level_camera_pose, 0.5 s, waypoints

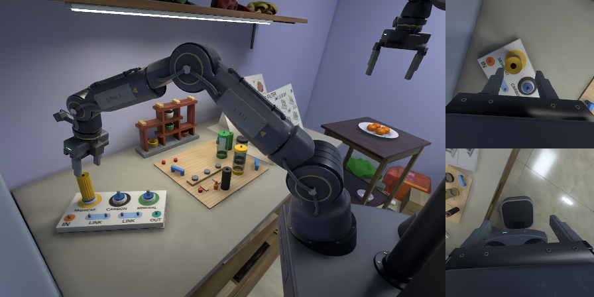R 541 117 749, 0 100 0, 99 0 -13, 110. L -381 440 581, -25 96 10, 37 0 93, 59. Base. Camera 603, 4 50 86, 100 -8 0
R635529437500600500599500487110 L405610395475596510537500593059 B500500500

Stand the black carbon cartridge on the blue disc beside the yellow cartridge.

L449608408485599507541500591059
